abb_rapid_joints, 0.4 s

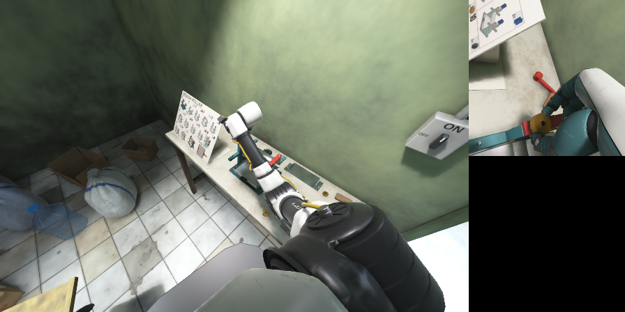R joints 26 23 99 6 -92 27, 528 -404 217, 0 0 -100, 87 -49 0, 11, tips 15 29 124, 15 66 125, 7 45 63, -10 42 56, -22 42 51. Torso joints 448. Base. Head -34 47. Camera 58 -49 720, 56 -38 -73, -56 -83 0
MoveAbsJ [25.8,23.1,99.2,5.6,-91.8,27.2], vmax, fine, tool0;
g_MoveTo 11.1;
Set_thumb [15.2,29.4,124.1];
Set_index [15.0,65.7,125.2];
Set_middle [6.6,45.3,62.6];
Set_ring [-10.0,42.0,56.2];
Set_little [-21.9,41.6,51.2];
Set_torso [447.7];
Set_base [0.0,0.0,0.0];
Set_head [-34.0,47.0];

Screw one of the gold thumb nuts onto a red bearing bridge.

MoveAbsJ [25.8,23.2,99.2,5.7,-91.8,27.2], vmax, fine, tool0;
g_MoveTo 0.0;
Set_thumb [16.0,39.7,121.5];
Set_index [17.0,56.8,122.3];
Set_middle [6.6,44.5,63.2];
Set_ring [-10.1,42.2,56.1];
Set_little [-21.2,40.8,51.8];
Set_base [0.1,0.0,0.0];
Set_head [-33.9,46.9];
